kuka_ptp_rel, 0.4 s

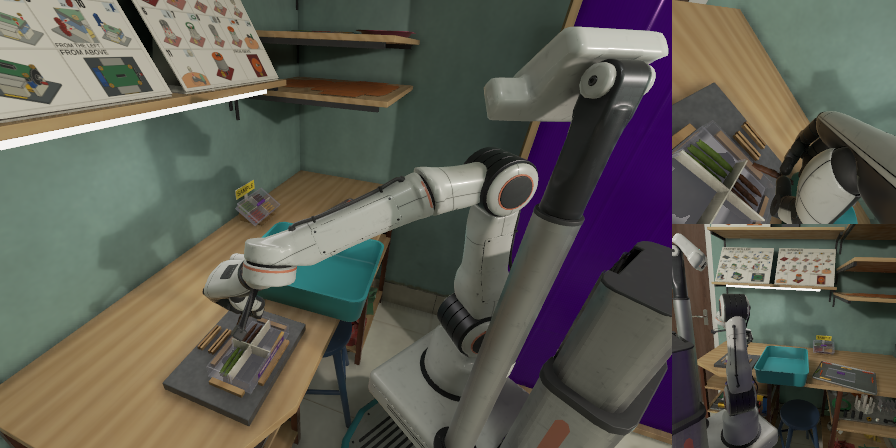R joints -68 1 111 -65 64 34, 385 419 93, 22 -32 -92, 84 55 1, 0, tips 24 54 155, 26 78 157, 9 62 94, -14 59 84, -31 58 76. Torso joints 316. Base. Camera -177 585 652, 69 -52 -49, -58 -81 4

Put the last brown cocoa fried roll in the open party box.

PTP_REL {A1 0.04, A2 1.53, A3 1.34, A4 0.42, A5 -2.58, A6 1.58}
SET_ring({ring_x 0.1, ring_y 0.0, ring_z -1.1})
SET_little({little_x 0.6, little_y -0.2, little_z 0.6})
